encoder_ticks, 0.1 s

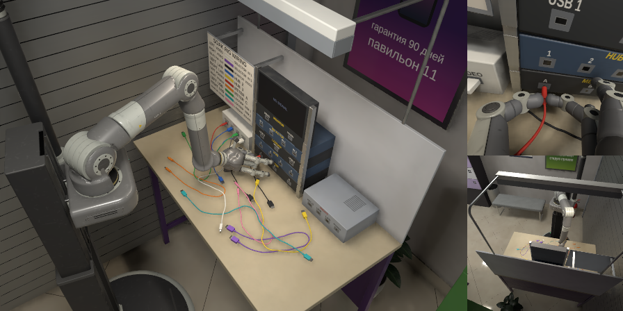R joints -31 76 -3 100 42 -74 104, 707 245 44, 91 13 -39, 19 -97 13, 3, tips 0 -15 158, 30 94 176, 0 11 161, -30 95 177. Torso joints 953. Camera 146 -994 1338, 25 68 -69, 94 -35 0
1697,2917,2013,3191,2526,1205,3235,3,0,-15,158,30,94,176,0,11,161,-30,95,177,953

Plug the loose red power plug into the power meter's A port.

1698,2919,2012,3183,2524,1212,3231,0,0,-10,155,30,94,176,0,3,157,-30,94,177,953
